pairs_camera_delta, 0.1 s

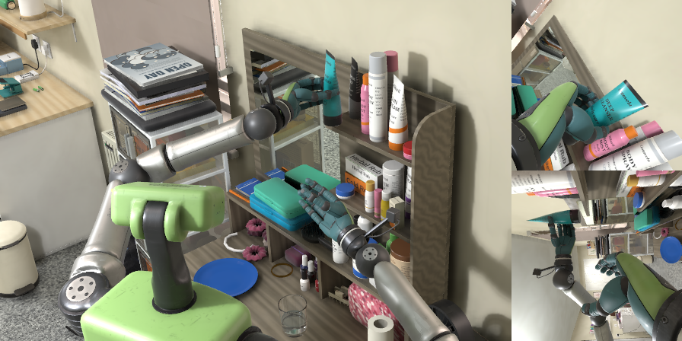R 116 40 1692, -79 -62 -1, 13 -17 98, 76, tips 15 1 124, 21 92 125, 4 92 125, -12 93 122, -28 94 107. L 179 -199 1827, 98 -17 13, 19 45 -87, 47, tips 16 -14 124, 21 -77 125, 4 -76 125, -12 -74 121, -27 -72 109. Camera 1413, -9 -87 -48

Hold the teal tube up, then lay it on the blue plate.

R: position x=-2 y=+13 z=+21 rotation rx=-0.9 ry=-3.1 rz=+10.7 grip=+1 thumb thumb_x=+0 thumb_y=+0 thumb_z=+1 index index_x=+0 index_y=+0 index_z=+0 middle middle_x=+0 middle_y=-1 middle_z=+0 ring ring_x=+0 ring_y=+0 ring_z=+0 little little_x=+0 little_y=+0 little_z=+1 | L: position x=-28 y=+19 z=-14 rotation rx=-2.1 ry=+2.2 rz=+0.3 grip=-15 thumb thumb_x=+3 thumb_y=-41 thumb_z=-13 index index_x=+0 index_y=+25 index_z=-6 middle middle_x=+0 middle_y=+12 middle_z=-4 ring ring_x=+1 ring_y=+6 ring_z=-2 little little_x=+0 little_y=+0 little_z=+0
